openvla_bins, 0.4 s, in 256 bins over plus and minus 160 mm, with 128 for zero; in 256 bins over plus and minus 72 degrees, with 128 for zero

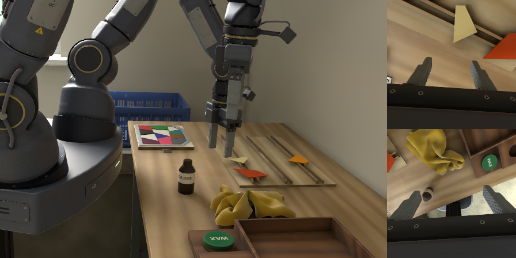R 81 -46 884, -7 96 28, -17 26 -95, 110. L 72 53 1232, -7 96 28, 49 28 -83, 68. Base. Camera 1244, 7 -96 -28

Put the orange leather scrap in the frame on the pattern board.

128 128 128 128 128 128 255 176 150 80 125 172 140 158 128 128 128
